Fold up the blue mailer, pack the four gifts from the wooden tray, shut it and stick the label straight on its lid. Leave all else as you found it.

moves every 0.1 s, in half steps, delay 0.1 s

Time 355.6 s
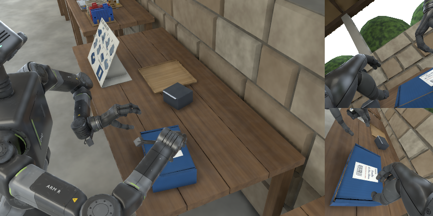C538 R496705441503599513513487598036t515521624i520572625m504573626r487573622l473575609e453660344 L458701490588544520457590490070t515496624i524411625m507410625r490459566l479461560e387696555

R486478407514520500500e433496413
R489480426512516500500e442494434
R492486453508510501500
hold
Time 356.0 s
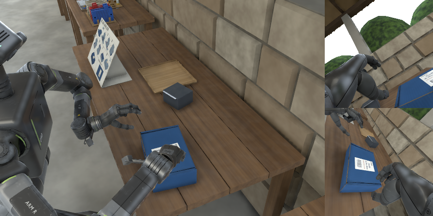C538 R493700421507597523526476593036t515521624i520572625m504573626r487573622l473575609e439659325 L458701490588544520458590490070t515496624i524411625m507410625r490459566l479461560e387696555

hold
hold
hold
hold
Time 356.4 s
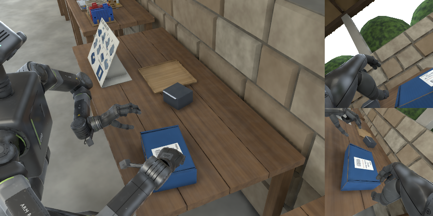C538 R493699419507597525528474592036t515521624i520572625m504573626r487573622l473575609e437659323 L458701490588544520458590490070t515496624i524411625m507410625r490459566l479461560e387696555

hold
Lt500501500i500499500
Lt500504501i499495501m499497501r500500503l500500501
Lt500510500i499490500m499492501r499499525l501502514
Lt501513499i498487499m498487500r496473551l499490538
Lt501512498i498492499m498487499r496448550l494459546
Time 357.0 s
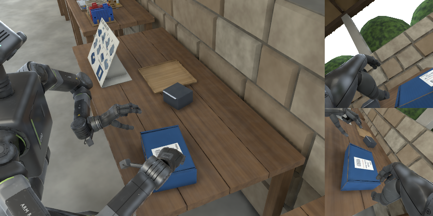C538 R493699419507597525528474592036t515521624i520572625m504573626r487573622l473575609e437659323 L458701490588544520458590490080t514501625i523405626m506407626r490461574l479463564e387696555

Li499494498r498438527l490438527
Li499498499m499496500r501465507l492446503
Lr501483498l499472493
Li500499500r500492498
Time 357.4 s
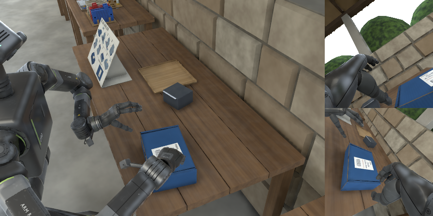C538 R493699419507597525528474592036t515521624i520572625m504573626r487573622l473575609e437659323 L458701490588544520458590490096t515512623i521395624m504394625r487401623l471405607e387696555

Lr500494498l502497498 B500504503
B501514510
B502529521
R499498510 B503543531
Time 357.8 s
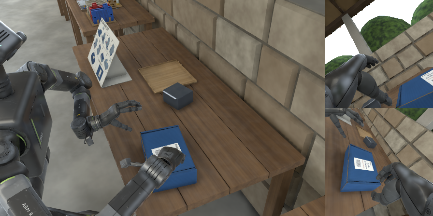C538 R493699421507597525527474593036t515521624i520572625m504573626r487573622l473575609e438659327 L457701492587543522458590490096t516513623i521394624m504394625r487394621l473397603e385696557

Ll499498499 B504552537
B504555539
B503553538
B502546533
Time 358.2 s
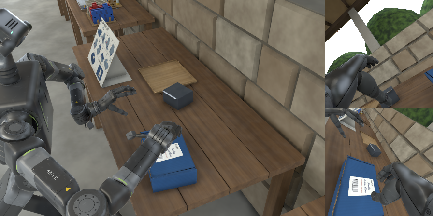C538 R491699457504597525517475595036t515521624i520572625m504573626r487573622l473575609e447659356 L448701524585544530459590485096t515513623i521394624m504394625r487393621l472396602e370695580

B502535526
B501520516
hold
hold
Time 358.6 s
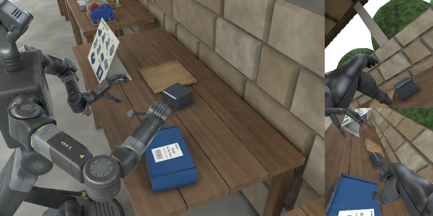C538 R487699483503597525509475596036t515521624i520572625m504573626r487573622l473575609e451659377 L439701546582544537460590482096t515513623i521394624m504394625r487393621l472395602e357696594

hold
hold
hold
hold
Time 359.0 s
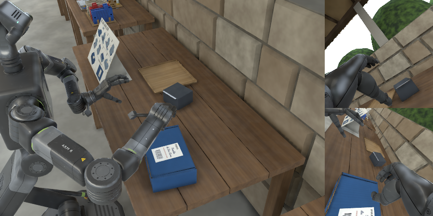C538 R488699481502597526510474596036t515521624i520572625m504573626r487573622l473575609e451659377 L440701544582544537460590482096t515513623i521394624m504394625r487393621l472395602e357696594

hold
hold
hold
L503488521499502504500t500496501i500509501m500505500r500505500l500503502
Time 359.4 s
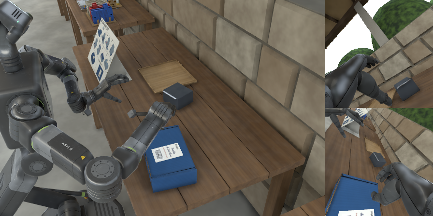C538 R488699482502597526509474596036t515521624i520572625m504573626r487573622l473575609e451659377 L439701545582544537460590482096t515513623i521394624m504394625r487393621l472395602e357696594

L506478545499506510500t500490501i500514501m500510500r500511500l500507504
L511464574498510514500t500488501i500515501m500512500r500513500l501509505
L514456595498512518500t499486500i500513500m500512500r500513500l501509504
L518446611497512522500t499487500i500513500m500512500r500513500l501510504
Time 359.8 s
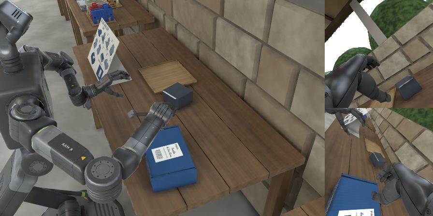C538 R488699482502597526509474596036t515521624i520572625m504573626r487573622l473575609e451659377 L441698552581549534454587483083t516503624i521408625m504403625r488404621l472402606e352686601

L517444613497512524500t500487500i500510500m500512500r500513500l500508502
L517442617497514526500t500494500i500505500m500511500r500505500l500508501
L513444617496512528500t500495500i500502500m500505500r500505500
L508450610496508528500t500497500m500504500l500505500
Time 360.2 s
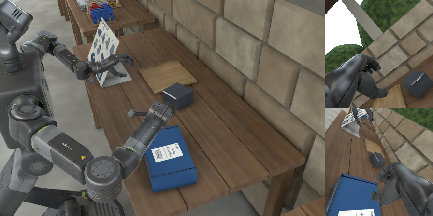C538 R488699482502597526509474596036t515521624i520572625m504573626r487573622l473575609e451659377 L445687576574563525439578487054t515489624i521421625m504418625r488419621l473414609e334659610

L503458601498504528500t500498500i500502500m500501500
L498464593498502528500i500501500m500501500l500502500
L493468586498500530500t500496500i500502500m500502500l500501500
L489472581498498530500t500499500i500499500m500501500
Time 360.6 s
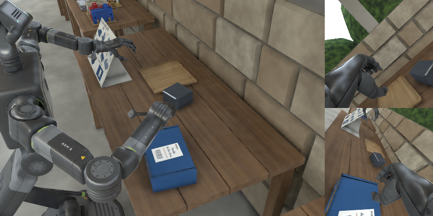C538 R488699482502597526509474596036t515521624i520572625m504573626r487573622l473575609e451659377 L445679597560577522424563488049t515486624i521422625m504421625r488421621l473418609e323647608

L485474581500496534500t500499500i500499500
L478474590501494540500m500499500
L473476595502492547500
L470476605501490553500
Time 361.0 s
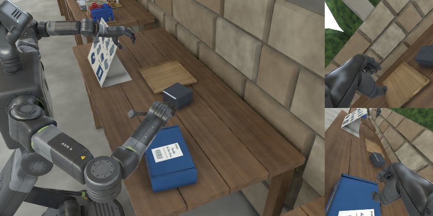C538 R488699482502597526509474596036t515521624i520572625m504573626r487573622l473575609e451659377 L442674616539589523411543485048t515485624i521422625m504422625r488421621l473419609e323646608

L467476613501490557500e572514518
L465476616502488559500e587508515
L465478614504488559500e599500511
L467480615504488559500e614486507
